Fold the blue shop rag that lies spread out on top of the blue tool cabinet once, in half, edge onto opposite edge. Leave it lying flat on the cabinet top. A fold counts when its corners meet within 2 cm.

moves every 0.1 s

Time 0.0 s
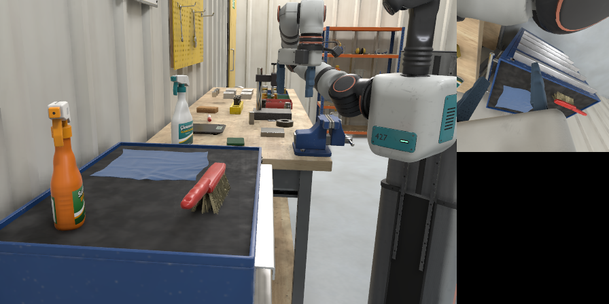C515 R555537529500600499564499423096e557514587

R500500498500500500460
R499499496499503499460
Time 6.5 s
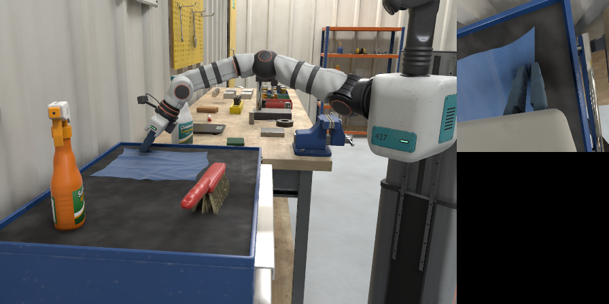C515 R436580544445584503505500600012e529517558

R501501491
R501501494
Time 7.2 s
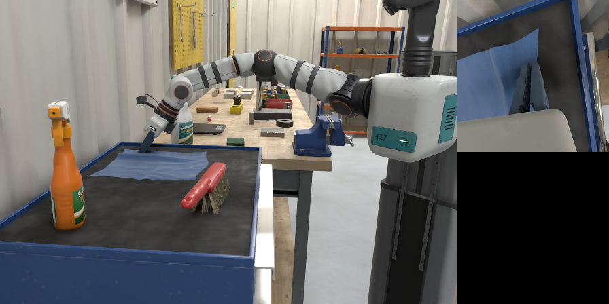C515 R436580542445584502504500600002e528516557

hold
R502500499
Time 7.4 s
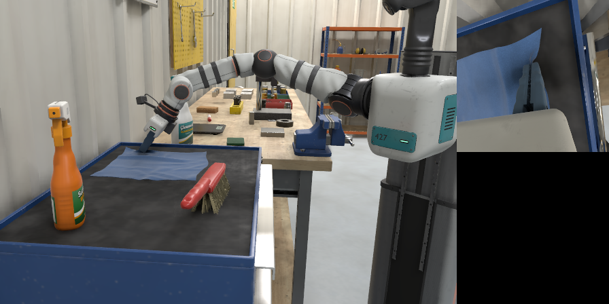C515 R436580542445584502504500600002e528516557

R502495497
R501490494499500500500
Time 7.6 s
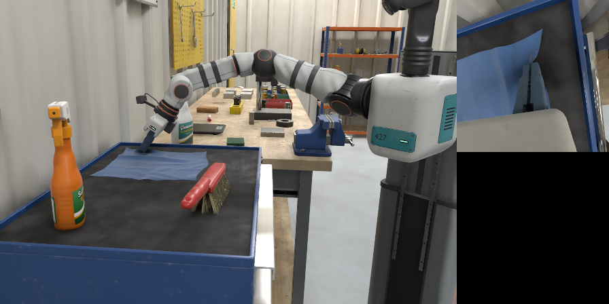C515 R436579541446584502504501600002e528516557

R501484490498500500500
R501482489498500500500
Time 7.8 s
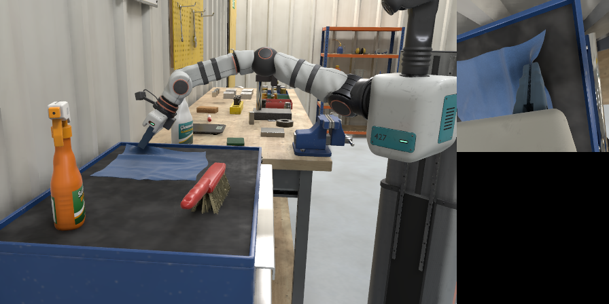C515 R436576539446584500504502600002e528514556

R501488493
hold
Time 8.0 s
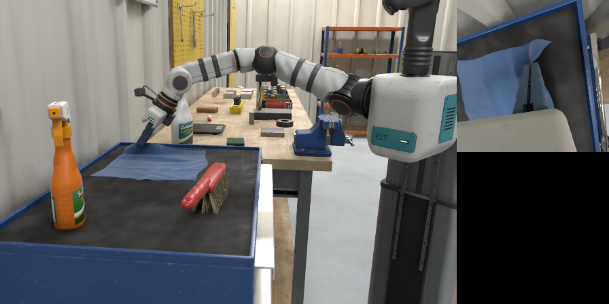C515 R436574537446584500505503600002e528513556

hold
hold
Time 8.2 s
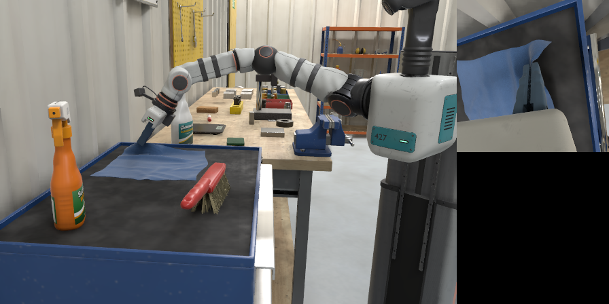C515 R436574538446584500504503600002e528513556

hold
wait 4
R502493494499500500500
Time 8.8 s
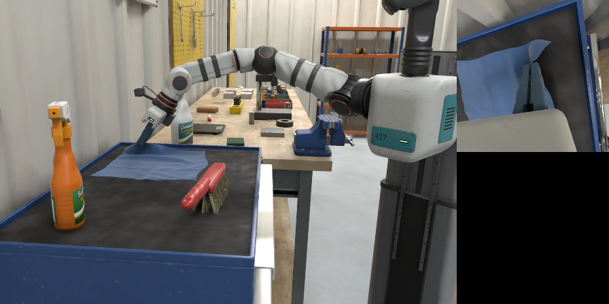C515 R436574538446584500504503600002e528513556

R501485488498500500500
R501475479496500501500
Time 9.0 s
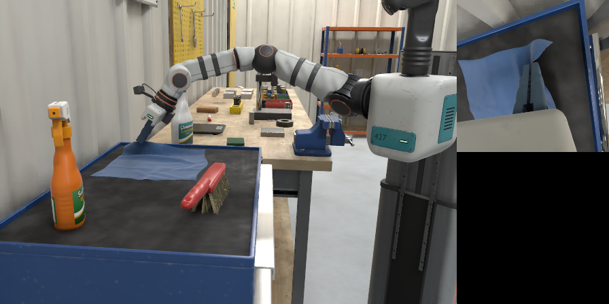C515 R436571535446584499504504600002e528512554

R501470471494501501500
R500472464493501500500
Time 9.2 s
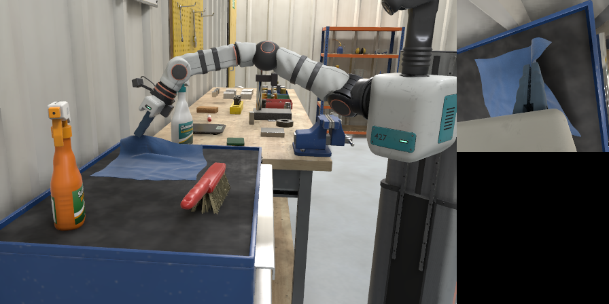C515 R435564529445583495505509599002e529509552

R499478460493500500500
R498489457492499501500
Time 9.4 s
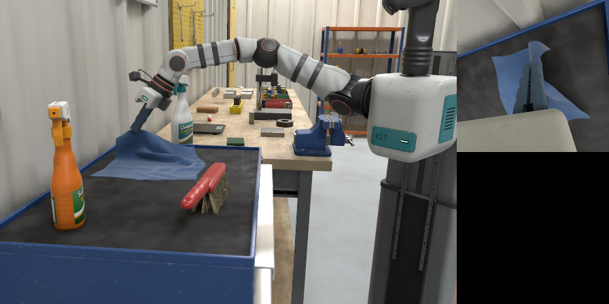C515 R435559520445583491506514599002e528507547

R498499456491500501500
R498511458491500501500
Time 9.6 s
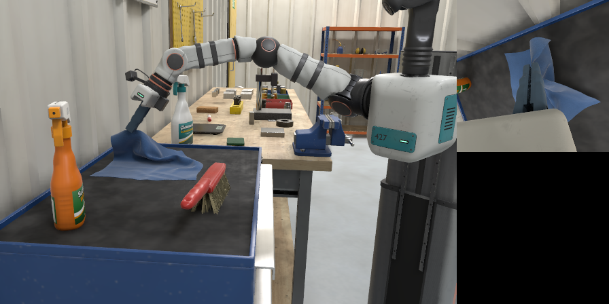C515 R434559510445582486506520598002e527507542

R499521460492500501500
R499528464492500501500
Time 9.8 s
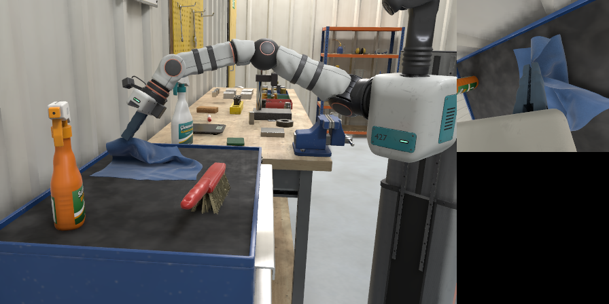C515 R434564501445581482506526596002e526509537

R499531469493499501500
R500525476495499501500
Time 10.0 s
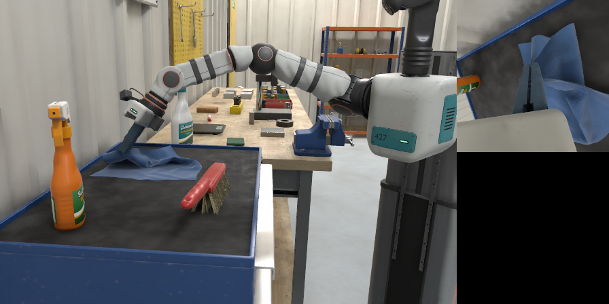C515 R433571494445580477505531595002e524512534

R501515483496500501500
R501506491
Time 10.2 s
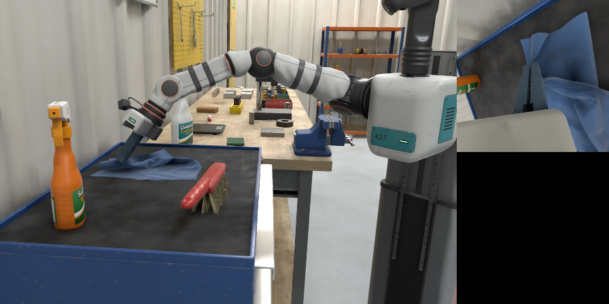C515 R433574490444579475505533594002e523514532

R502501498499500501500
R502499500
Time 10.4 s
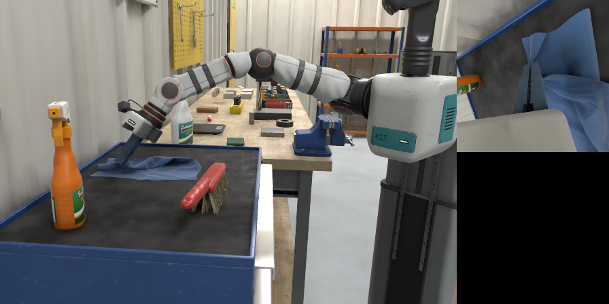C515 R433575489444579474505534594002e523514531

hold
hold
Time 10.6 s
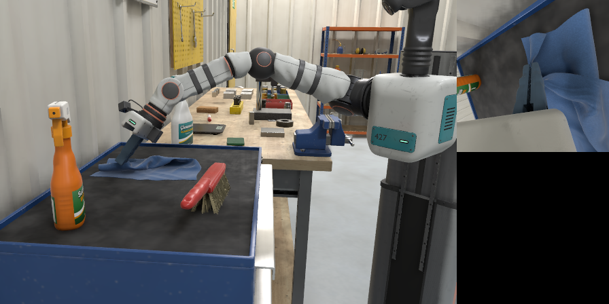C515 R433575490444579474505534594002e523514531

R502499500500500500510
hold
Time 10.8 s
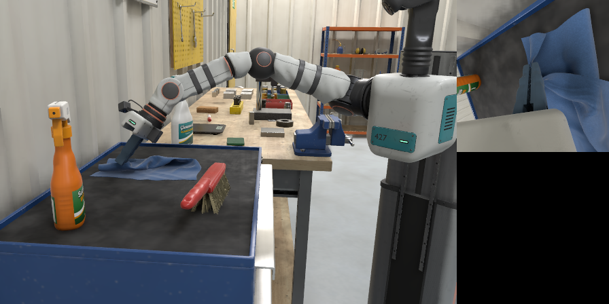C515 R433575490444579474505534594007e523514531

hold
R501499500
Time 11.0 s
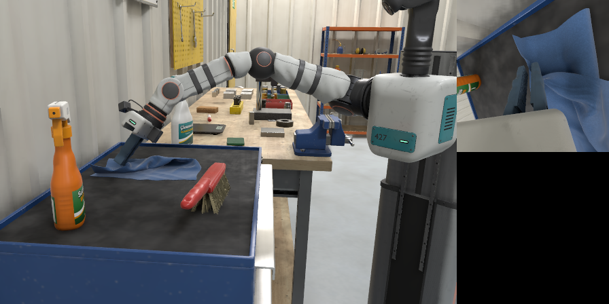C515 R433575490444579474505534594012e523514531

hold
R502495500
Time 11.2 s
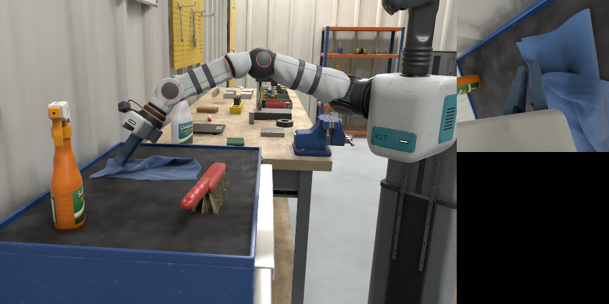C515 R433575490444579474505534594012e523515531

R503488501500499500518
R507480504502497499500
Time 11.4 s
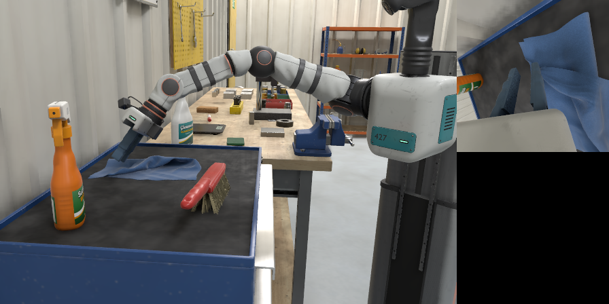C515 R433572490445579474504534594030e524513532

R512476508505495498500
R518482513509492496500
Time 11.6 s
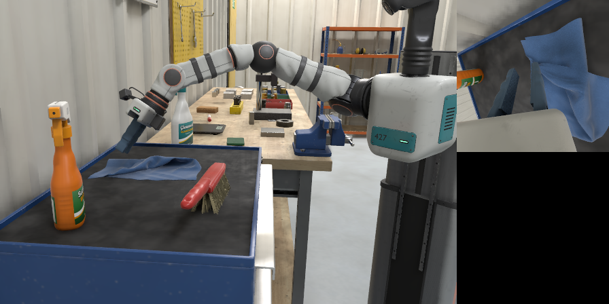C515 R436566492447581475500529596030e525510534

R523491517512489495500
R524497519513488495500
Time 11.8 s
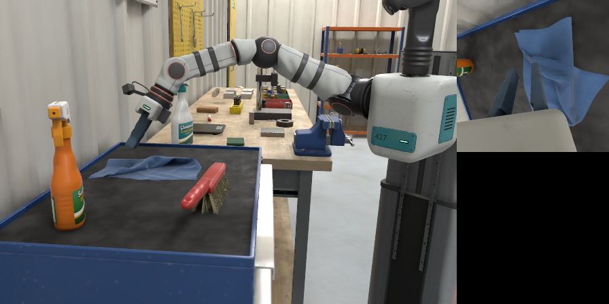C515 R441565496452585478492520598030e526507536

R525500519513488495500
R525502519513489496500
